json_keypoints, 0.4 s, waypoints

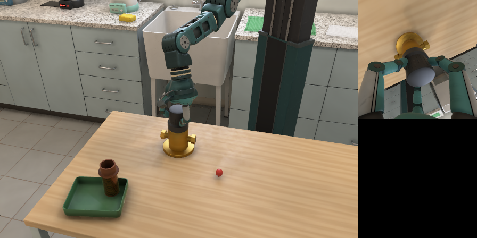R 609 186 997, -7 -26 -96, -23 -93 27, 51, tips 0 -32 151, 30 17 151, -31 18 151. Base. Camera 1136 950 1603, -47 -68 -55, -82 58 -1
{"arm": {"points": [616.7, 216.9, 1112.4, 616.9, 219.3, 987.3, 600.2, 152.4, 1006.4], "thumb": [0.0, -31.8, 150.5], "index": [30.0, 17.3, 151.3], "middle": [-30.9, 17.8, 151.3]}, "base": [0.0, 0.0, 0.000]}

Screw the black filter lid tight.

{"arm": {"points": [618.0, 215.6, 1112.6, 619.1, 217.9, 987.0, 599.4, 149.4, 1007.5], "thumb": [0.0, -33.2, 150.6], "index": [31.6, 18.2, 151.7], "middle": [-32.6, 18.7, 151.7]}, "base": [0.2, 0.0, 0.000]}
